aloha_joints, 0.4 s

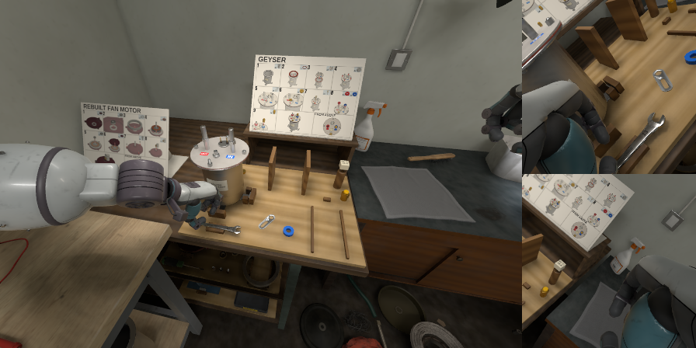R joints 148 80 -97 119 -94 73 -150, 637 -386 371, 1 0 -100, 98 19 1, 11, tips 24 36 133, 26 81 135, 9 55 92. L joints 128 75 -117 135 47 -51 56, 573 251 80, 0 1 -100, -94 34 0, 9, tips 24 -37 133, 27 -78 135, 9 -54 93. Torso joints 412. Base. Head 11 40. Camera 229 16 574, 75 14 -64, 19 -98 0
[2.237, 1.303, -2.045, 2.355, 0.820, -0.883, 0.982, 0.07, 0.024, -0.037, 0.133, 0.027, -0.078, 0.135, 0.009, -0.054, 0.093, 2.578, 1.400, -1.699, 2.077, -1.634, 1.273, -2.622, 0.10, 0.024, 0.036, 0.133, 0.026, 0.081, 0.135, 0.009, 0.055, 0.092, 0.412, 0.000, 0.000, 0.000, 0.189, 0.694]

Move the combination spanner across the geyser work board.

[2.189, 1.275, -2.043, 2.341, 0.755, -0.869, 1.033, 0.07, 0.024, -0.037, 0.133, 0.027, -0.079, 0.135, 0.008, -0.054, 0.092, 2.578, 1.401, -1.698, 2.077, -1.633, 1.272, -2.622, 0.10, 0.024, 0.036, 0.133, 0.025, 0.080, 0.135, 0.009, 0.055, 0.092, 0.412, 0.000, 0.000, 0.000, 0.188, 0.694]
